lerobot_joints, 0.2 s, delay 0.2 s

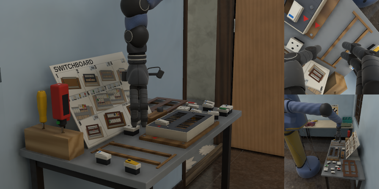R joints 89 23 -119 98 -58 -3 42, 712 -60 101, -3 5 -100, -52 85 6, 53, tips 0 -39 176, 15 37 178, -15 37 178. Torso joints 816. Camera 136 995 467, 46 -86 -23, -88 -47 -2
{"j1.pos": 89.0, "j2.pos": 23.3, "j3.pos": -119.4, "j4.pos": 98.1, "j5.pos": -58.3, "j6.pos": -2.5, "j7.pos": 42.4, "grip.pos": 35, "thumb_x.pos": 0.0, "thumb_y.pos": -38.8, "thumb_z.pos": 176.5, "index_x.pos": 15.2, "index_y.pos": 37.0, "index_z.pos": 178.1, "middle_x.pos": -15.2, "middle_y.pos": 36.6, "middle_z.pos": 178.0, "t1.pos": 815.9}

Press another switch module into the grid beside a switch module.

{"j1.pos": 90.4, "j2.pos": 12.3, "j3.pos": -122.8, "j4.pos": 91.2, "j5.pos": -56.4, "j6.pos": 1.1, "j7.pos": 18.6, "grip.pos": 35, "thumb_x.pos": 0.0, "thumb_y.pos": -39.0, "thumb_z.pos": 176.4, "index_x.pos": 15.2, "index_y.pos": 37.1, "index_z.pos": 178.0, "middle_x.pos": -15.2, "middle_y.pos": 37.5, "middle_z.pos": 177.9, "t1.pos": 813.5}
